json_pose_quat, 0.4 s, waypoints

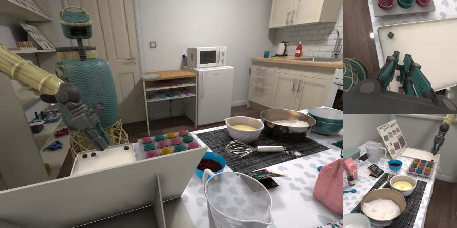R 681 -108 57, 29 30 -91, 71 -70 0, 14. Base. Camera 1374 -229 424, -77 53 -37, 58 81 -5
{"arm": {"position": [0.681, -0.108, 0.057], "rotation": [0.085, -0.901, -0.378, -0.196], "gripper": 0.014}, "base": [0.000, 0.000, 0.000]}

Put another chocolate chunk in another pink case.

{"arm": {"position": [0.717, -0.050, 0.086], "rotation": [0.084, -0.901, -0.378, -0.195], "gripper": 0.011}}
